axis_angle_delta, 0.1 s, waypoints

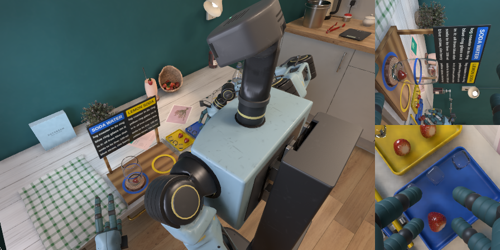R 422 -290 68, 34 36 -87, 73 -68 0, 29, tips 19 -23 132, 19 23 131, -19 23 131, -19 -23 131. L 312 308 166, 86 -51 -7, 3 -8 100, 112, tips 19 66 131, 19 -66 131, -19 -66 131, -19 66 131. Base. Camera -126 384 823, 53 -54 -65, -73 -68 -4

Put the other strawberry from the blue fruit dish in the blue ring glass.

right position: 0.0 0.0 -1.1; rotation: 0.46 -0.15 0.87 0.2; gripper: 2.9; index: 0.0 0.1 0.0; middle: 0.0 0.0 0.0; ring: 0.0 0.0 0.0
left position: 0.0 0.0 0.0
base: 0.0 0.0 0.0
